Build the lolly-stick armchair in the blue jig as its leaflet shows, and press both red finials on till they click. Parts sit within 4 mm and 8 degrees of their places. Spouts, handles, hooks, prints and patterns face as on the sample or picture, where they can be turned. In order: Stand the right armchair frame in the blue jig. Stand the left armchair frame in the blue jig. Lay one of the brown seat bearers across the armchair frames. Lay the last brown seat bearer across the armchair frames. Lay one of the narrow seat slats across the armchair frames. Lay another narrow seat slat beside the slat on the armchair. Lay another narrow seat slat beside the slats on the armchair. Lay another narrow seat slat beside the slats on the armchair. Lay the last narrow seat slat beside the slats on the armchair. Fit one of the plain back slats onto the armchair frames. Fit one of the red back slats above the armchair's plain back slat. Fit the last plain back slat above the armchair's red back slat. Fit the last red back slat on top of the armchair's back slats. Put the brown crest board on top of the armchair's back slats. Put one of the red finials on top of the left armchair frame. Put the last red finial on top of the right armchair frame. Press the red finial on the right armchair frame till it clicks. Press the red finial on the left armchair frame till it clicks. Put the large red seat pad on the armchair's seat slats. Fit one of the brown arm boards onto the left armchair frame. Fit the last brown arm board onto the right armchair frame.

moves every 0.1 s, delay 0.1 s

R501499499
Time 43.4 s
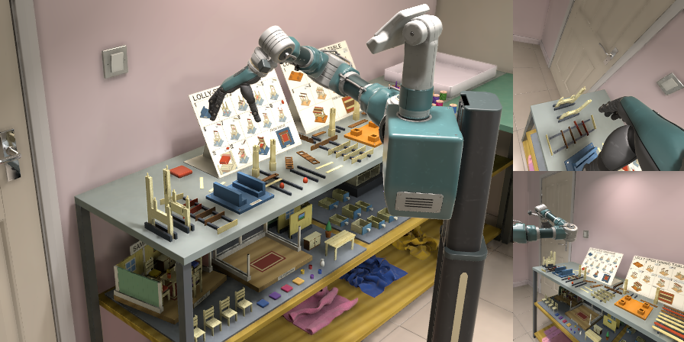C526 R488681701501600501401501513096t515488623i521606624m504606625r487607622l472604602e555667760

hold
Ri501500500r500489501l500498501
Ri502500500m501500500r500458494l502476507
Ri502500500m502500500r502437467l506446496
R501500498m502500500r503451448l507440468
Rl505463455
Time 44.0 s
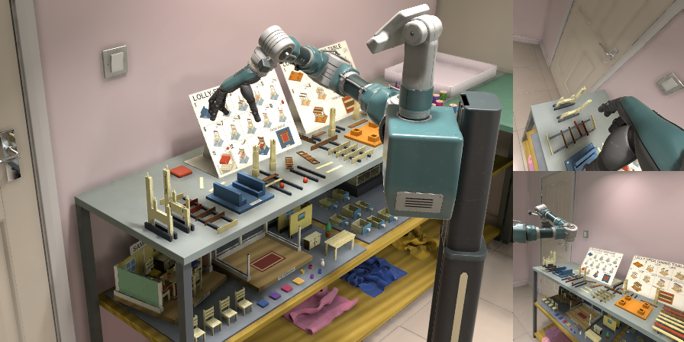C526 R488681701501600500401501513096t515488623i523605624m505606625r488561612l474575609e555667760

Rl501490466
Rl500500486
Rr500500495l500501494
B501502497
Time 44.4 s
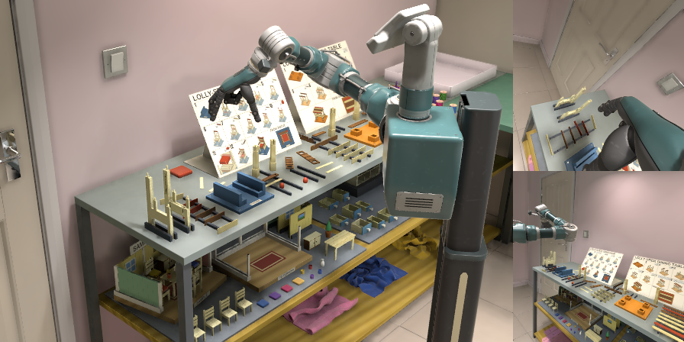C526 R488681701501600500401501513096t515488623i523606624m506606625r490540571l478538563e555667760

Rr500500498 B502506490
Rr500500499 B505513480
B508520469
B511527460
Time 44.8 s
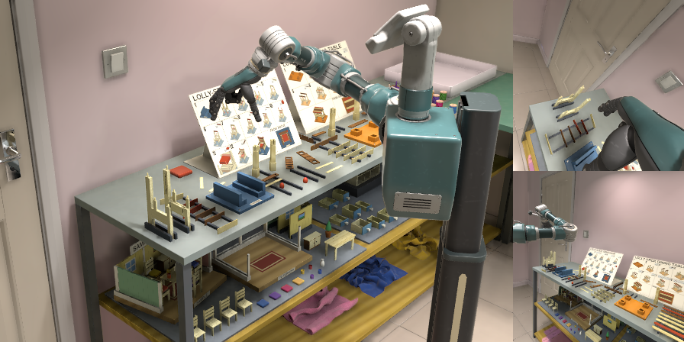C526 R489681702501600500401501516096t515488623i523606624m506606625r490540567l479539560e556667759

B513532451
B516536443
B518540436
B520544430
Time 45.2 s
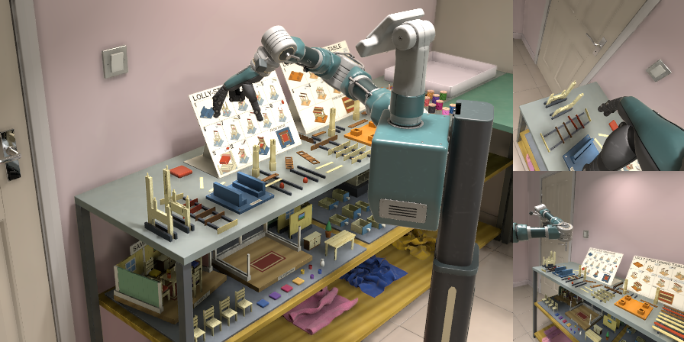C526 R491681706501600500404501529096t515488623i523606624m506606625r490540566l479539560e565667753

B521547425
B522549421
B523551419
B524552418
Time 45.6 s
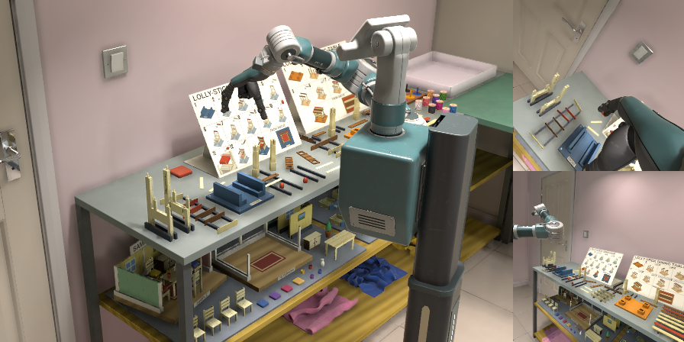C526 R495681711501600500413501549096t515488623i523606624m506606625r490540566l479539560e578667741

B524551418
B523550420
B522548423
B521546427
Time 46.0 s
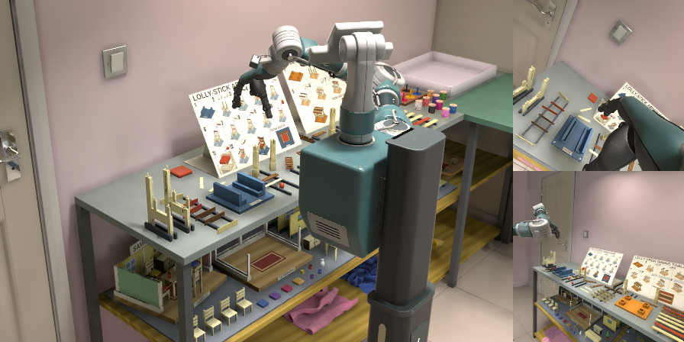C526 R501681717501600500427501569096t515488623i523606624m506606625r490540566l479539560e589667725

B519543432
B517539439
B515534446
B512528454
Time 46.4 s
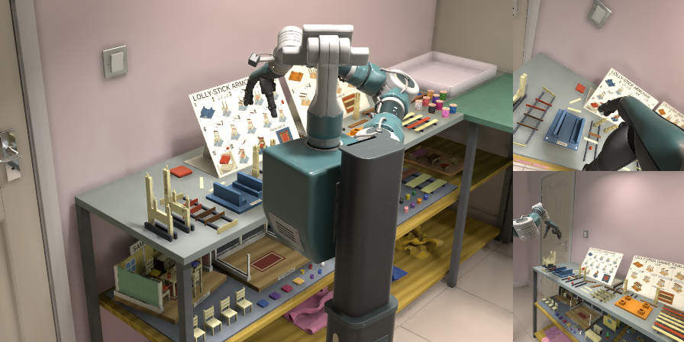C526 R506681720501600500443501582096t515488623i523606624m506606625r490540566l479539560e595667710

B510523463
B507517473
B504511484
B501504494
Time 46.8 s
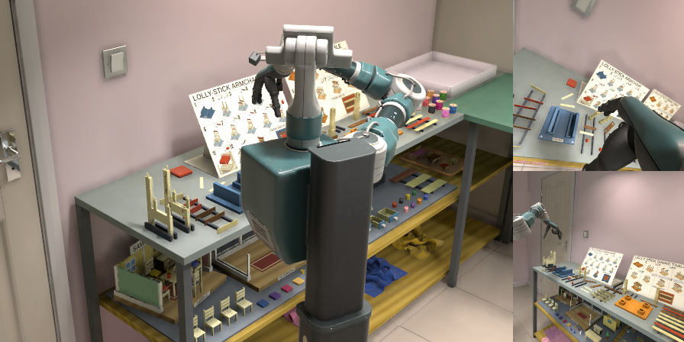C526 R510681721501600500453501588096t515488623i523606624m506606625r490540566l479539560e597667701

hold
hold
hold
hold
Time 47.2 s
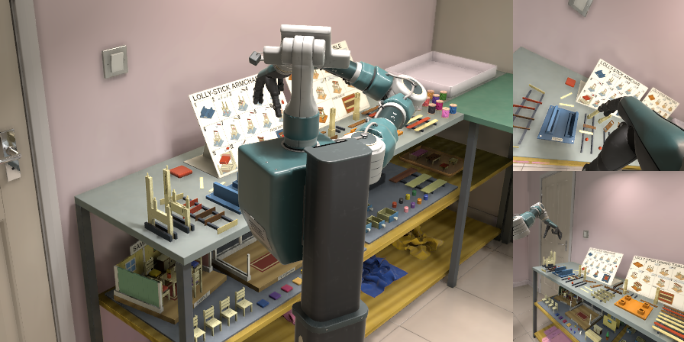C526 R511681721501600500454501589096t515488623i523606624m506606625r490540566l479539560e597667700

hold
R499500498
R497501496498500502500
R493502493495500504500
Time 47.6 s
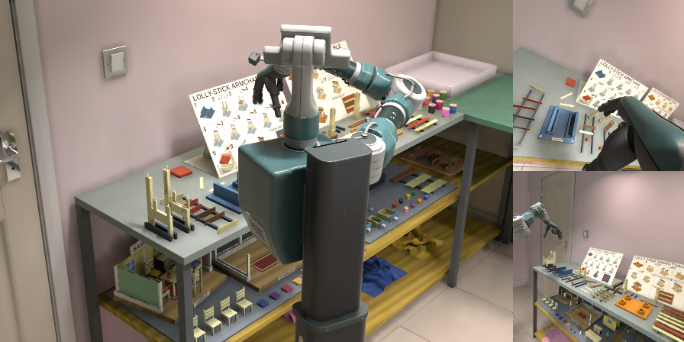C526 R510681721501600500454501589096t515488623i523606624m506606625r490540566l479539560e597667701

R488503491493500506500e501498499
R484504488491501507500e502496499
R481504484488502509500e501499500
R478504481484502511500e499502501
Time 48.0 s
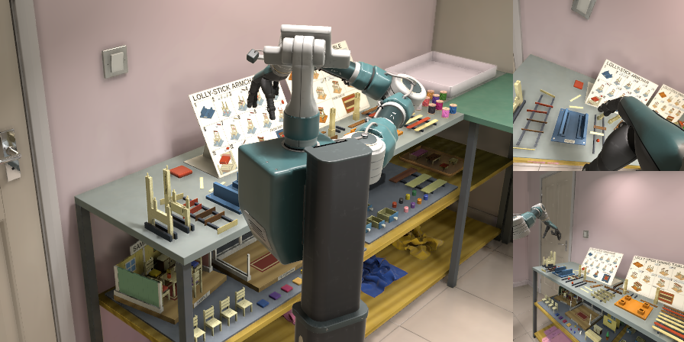C526 R506683718493599490454506589096t515488623i523606624m506606625r490540566l479539560e596667701

R476503479481503512500e499502501
R474501476478505514500e499499500
R471498473475506515500e499498500
R470494472471508515500e497499501
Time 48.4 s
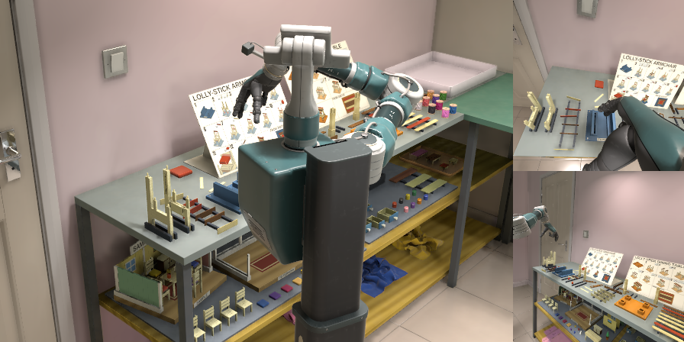C526 R495684708475590465456522587096t515488623i523606624m506606625r490540566l479539560e595666701

R469490472467510515500e498499501
R469485474463513515500e497499501
R469480478459515514500e497499501
R469475484456517513500e497498501
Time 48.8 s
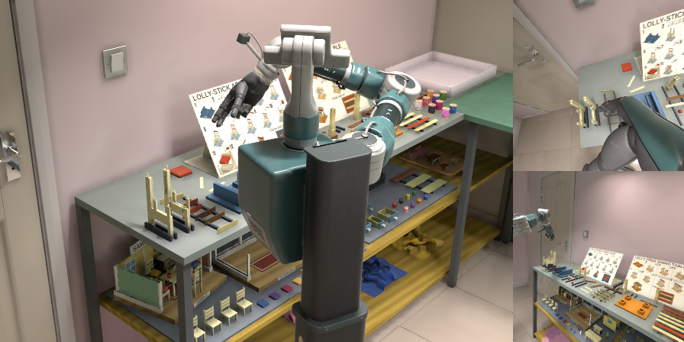C526 R481679696450557435460552576096t515488623i523606624m506606625r490540566l479539560e593665702

R469471491452519512500e497498501
R470466497449521511500e496497501
R471458500447520511500e494498502
R472451498446518512500e494496502
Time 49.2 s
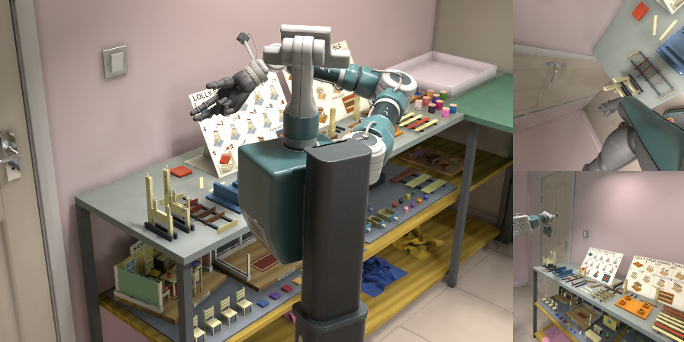C526 R467664692426498433464586537096t515488623i523606624m506606625r490540566l479539560e591664702

R475449498446516512500e491498503
R479452501445514511500e491498503
R483458508443513509500e491499503
R486468515442513507500e489499503
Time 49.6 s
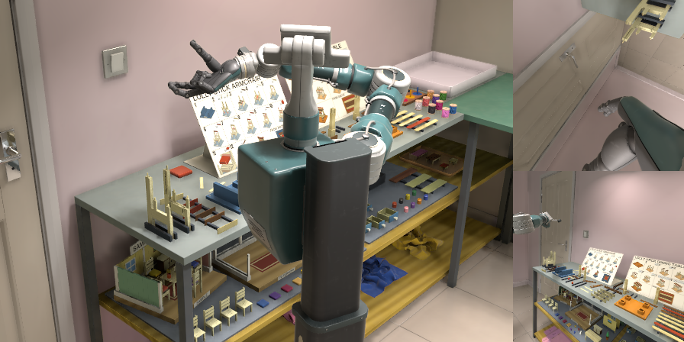C526 R456641694419446478451584476096t515488623i523606624m506606625r490540566l479539560e587662704

R488480519441513505500
R489492521440512504500
R491504521440513502500e489499503
R494517520440514500500e490500503
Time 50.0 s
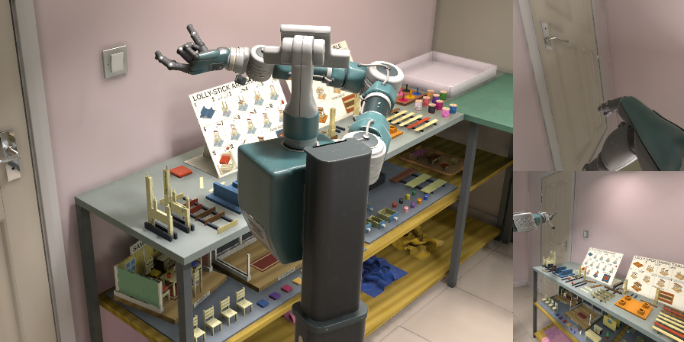C526 R451632706425449543436536432096t515488623i523606624m506606625r490540566l479539560e583659704

R497529517441515499500e490497502
R500537512444516498500e490495501
R504543505446518496500e490495501
R510545502449520494500e490494500
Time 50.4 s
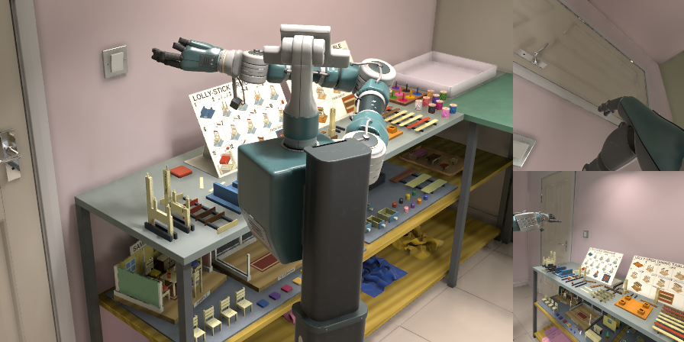C526 R450645715440506579422477442096t515488623i523606624m506606625r490540566l479539560e578658705

R517538504457522493500e495491499
R523523511467521492500e502485496
R527509515475519491500e507482494
R529499514479516491500e510480492
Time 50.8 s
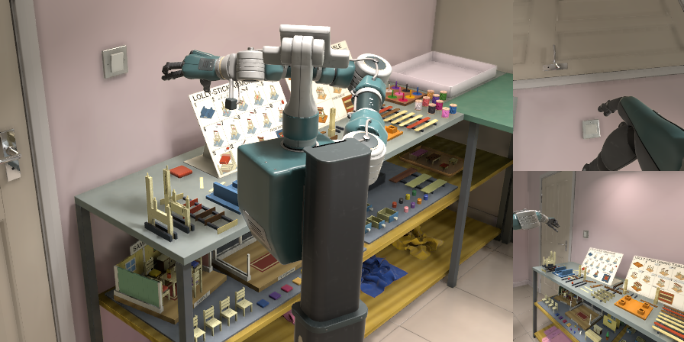C526 R458663718466561572408462489096t515488623i523606624m506606625r490540566l479539560e576654705

R529496510481514492500e510481491
R527494505482512493500e510482491
R525493500482511494500e509484492
R524492496483510495500e509486492
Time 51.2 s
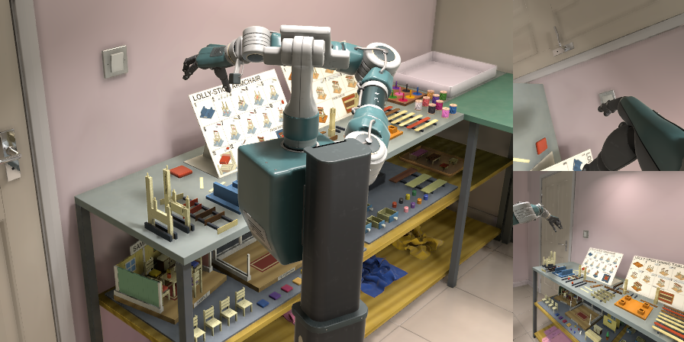C526 R471664722488582555405474519096t515488623i523606624m506606625r490540566l479539560e580646701

R522492493484508495500e509488492
R520491491486506496500e508490493
R518491490487505496500e507490493
R516491489488504497500e507492494
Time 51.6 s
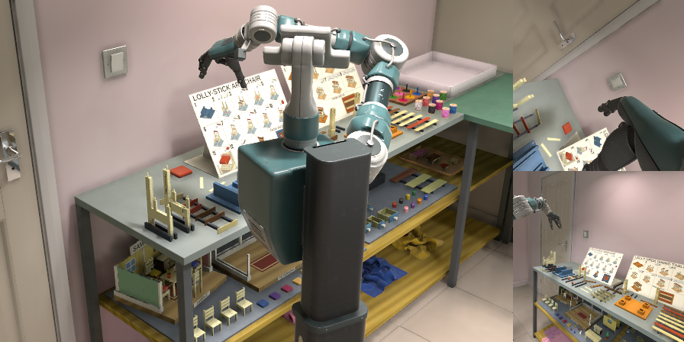C526 R481661720500594535407487535096t515488623i523606624m506606625r490540566l479539560e583640698

R513491489490503498500e506494495
R511492490492503498500e505495496
R509494491493502498500e504496496
R506495493494501499500e503497497
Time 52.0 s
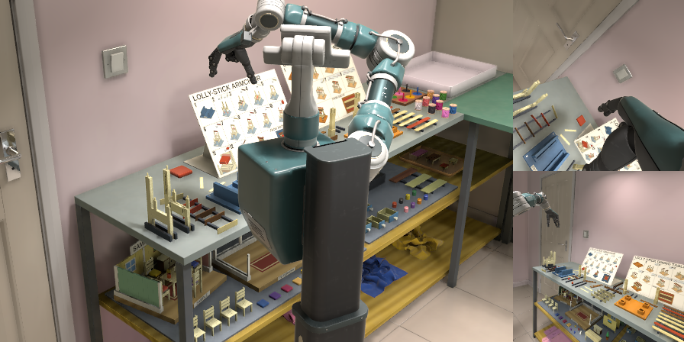C526 R488657715505598520409496541096t515488623i523606624m506606625r490540566l479539560e586637695

R504496494496501499500
R502497496
hold
R500499498
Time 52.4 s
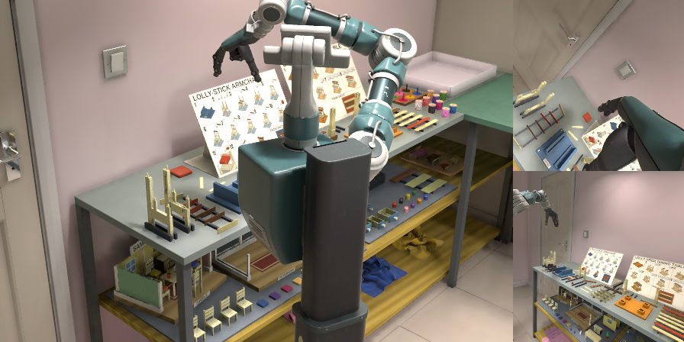C526 R490656713506599514409500542096t515488623i523606624m506606625r490540566l479539560e587635694

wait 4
R499500498
R499500497
hold
hold
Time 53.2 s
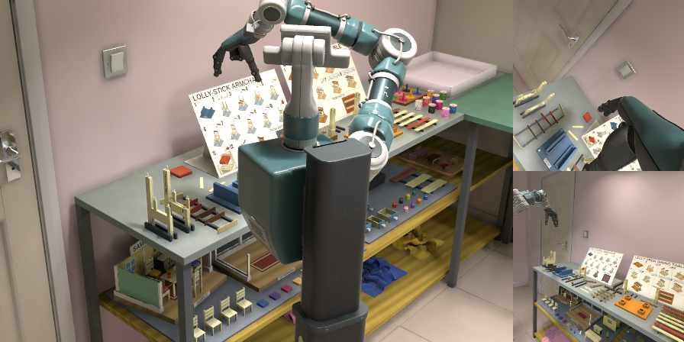C526 R490656713506599514409500542096t515488623i523606624m506606625r490540566l479539560e587635694

hold
R498502497500498500500t500505501i500492501m500495500
R495507496501496499500t500510501i500486501m500489500
R491513495501493499500t500511501i500486500m500488500
R488519493502490499500t500513500i501489500m500488500
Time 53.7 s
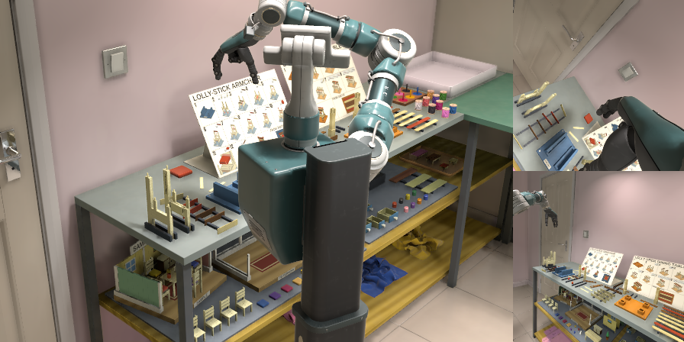C526 R489658712506599515408500539086t515495624i523594625m506598625r490540566l479539560e586636695

R484525492503486499500t500512500i501488500m500488500
R482530490504484500500t500512500i500487500m500488500
R480534490504482500500t500513500i500488500m500488500e494515509
R480535489504481500500t500511500i500488500m500488500e493514508
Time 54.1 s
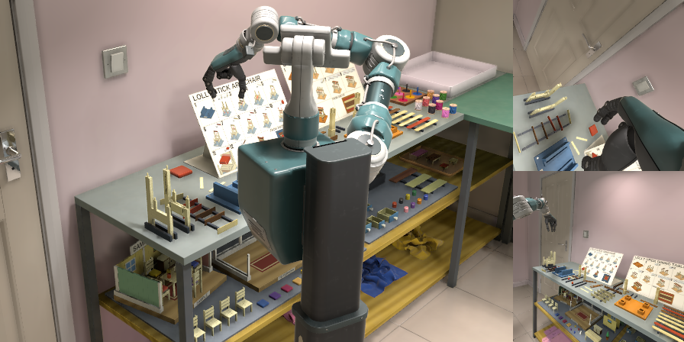C526 R482669709503598520402499519055t515510624i524578625m506583625r490540566l479539560e584641698

R479535489504481500500t500510500i500489500m500488500
R479535489504482500500t500509500i500495500m500488500
R480534490504482501500t500509500i500496500m500495500
R480534490504482501500t500503500m500496500
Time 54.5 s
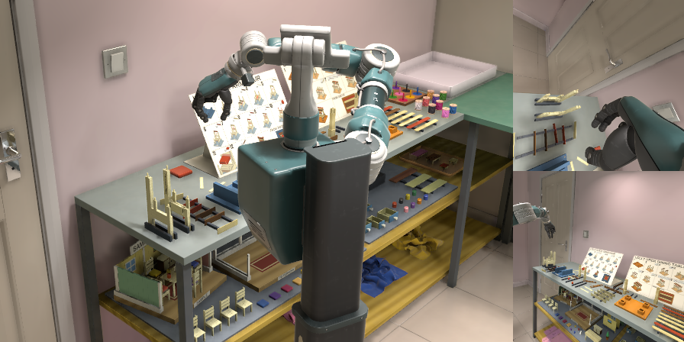C526 R473684706497596526400500491029t515523624i524567625m506568626r490540566l479539560e579647702

R481534490505481501500t500504500
R480535490504481502500t500503499i500498499m500497499l500500499e487519507
R480535490504482502500t500502500i499500500m500499500e487521507
R480534490504482502500i500501500e485524507
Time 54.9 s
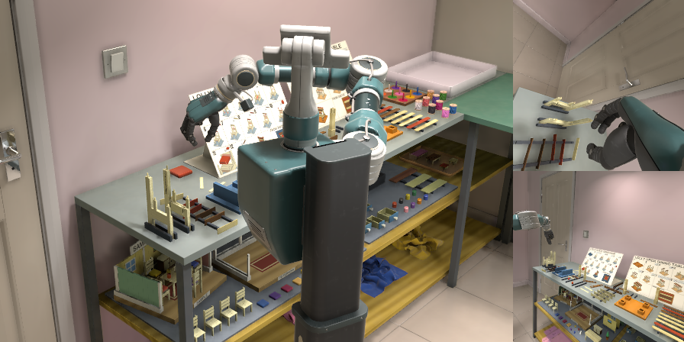C526 R464699702487595530407499464021t515528624i524564625m506565625r490540566l478539559e574656706

R480534490504481502500e483524506
R481534491503482503500l501500501
R482532491503483503500
R483530492503484503500
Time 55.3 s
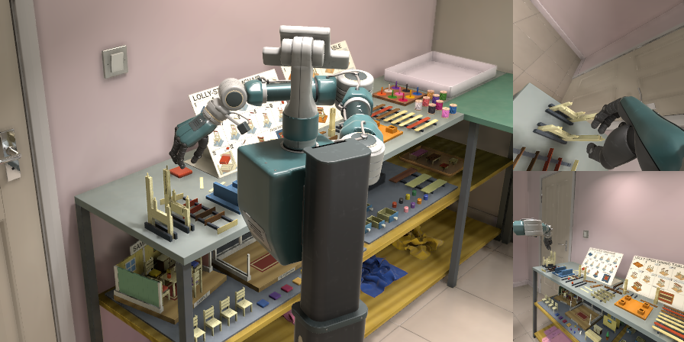C526 R456714699476592530419499441022t515528624i524566625m506565625r490540566l479539560e567665708

R486526493502487502500
R490522495501491501500
R495516497501495501500
R498511498
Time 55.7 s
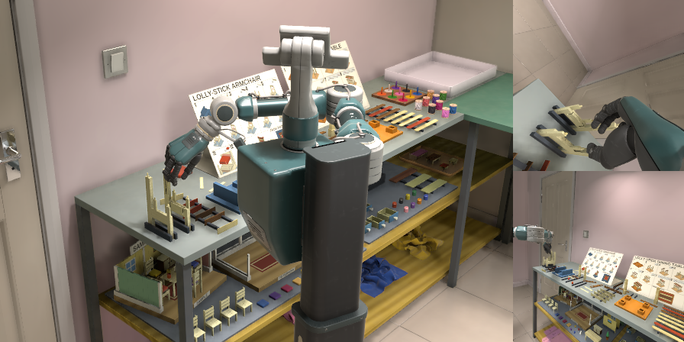C526 R450725696469591528431498428022t515528624i524566625m506565625r490540566l479539560e561675709

R500506498
hold
hold
hold
R499503500
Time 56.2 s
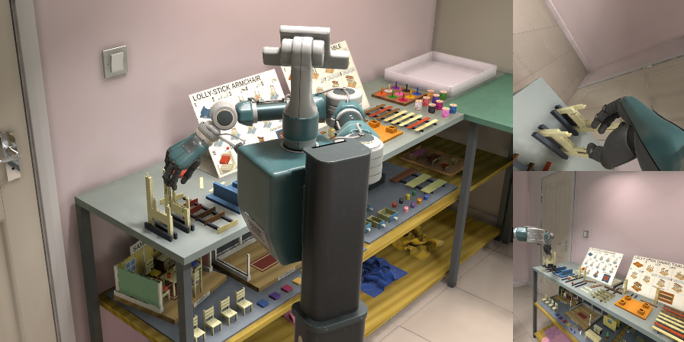C526 R450727696468591528431498427022t515528624i524566625m506565625r490540566l479539560e561677709

R499508502e499501500
R499516504
R498522505500499500500
R499526503
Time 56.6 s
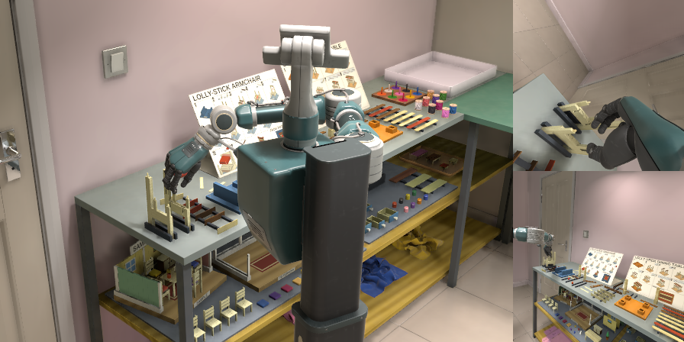C526 R450732698468591528431498427022t515528624i524566625m506565625r490540566l479539560e560678709

R499526501
R500522500
R500518499
R500512499
